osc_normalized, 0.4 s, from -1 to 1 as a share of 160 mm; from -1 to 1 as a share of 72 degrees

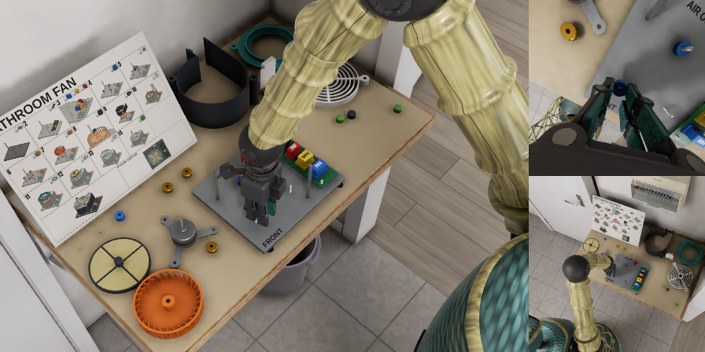R 594 -191 930, 1 0 -100, 1 -100 0, 20. Base. Camera 242 423 2008, 29 -52 -80, -87 -49 0

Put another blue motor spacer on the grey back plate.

[0.000, -0.001, -0.052, 0.000, 0.000, 0.000, 1.00, 0.000, 0.000, 0.000]
